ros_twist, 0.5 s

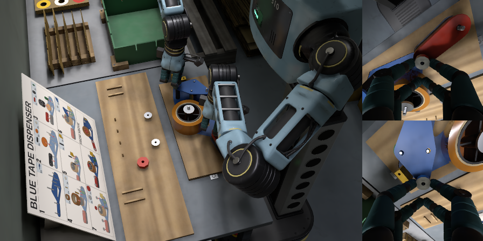R 327 -162 92, 7 -5 -100, 52 85 0, 18, tips 19 -16 131, 19 18 131, -19 6 128, -19 -4 128. L 253 32 67, 7 -4 -100, 52 85 0, 19, tips 19 17 131, 19 -18 132, -19 -7 128, -19 5 128. Base. Camera 524 728 1063, -15 -59 -79, -97 26 -1

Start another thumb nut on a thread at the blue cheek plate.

right_twist: {linear: {x: -0.039, y: -0.011, z: -0.001}, angular: {x: 0.01, y: 0.00, z: -2.15}}
right_gripper: {position: 0.003}
right_thumb: {thumb_x: 0.000, thumb_y: 0.000, thumb_z: 0.000}
right_index: {index_x: 0.000, index_y: 0.000, index_z: 0.000}
right_middle: {middle_x: 0.000, middle_y: 0.000, middle_z: 0.000}
right_ring: {ring_x: 0.000, ring_y: 0.000, ring_z: 0.000}
left_twist: {linear: {x: -0.037, y: -0.015, z: 0.001}, angular: {x: 0.00, y: -0.01, z: -2.16}}
left_gripper: {position: 0.004}
left_thumb: {thumb_x: 0.000, thumb_y: -0.010, thumb_z: -0.006}
left_index: {index_x: 0.000, index_y: 0.015, index_z: -0.012}
left_middle: {middle_x: 0.000, middle_y: 0.016, middle_z: -0.011}
left_ring: {ring_x: 0.000, ring_y: -0.013, ring_z: -0.009}
cmd_vel: {linear: {x: 0.000, y: 0.000}, angular: {z: 0.000}}
